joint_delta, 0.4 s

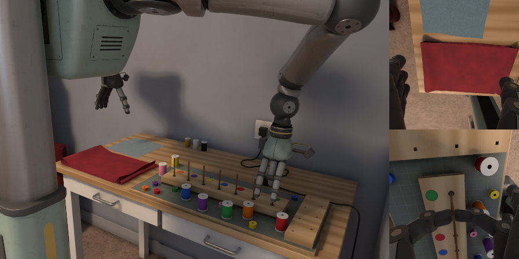R joints 83 67 -118 105 -60 -9 -55, 400 -401 101, -6 0 -100, -100 -2 6, 0, tips 0 -11 128, 23 78 145, 0 6 130, -23 79 145. L joints 102 55 -120 108 -68 0 -128, 480 318 213, 0 0 -100, 0 -100 0, 126, tips 0 76 145, 23 -74 147, 0 -74 147, -23 -74 147. Torso joints 825. Base. Camera -423 -632 501, 82 50 -28, 53 -85 3

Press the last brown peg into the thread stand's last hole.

R483491498487518496495500t500508495i500501500m500486490r500501500 L500499500499500500500500 B500500500
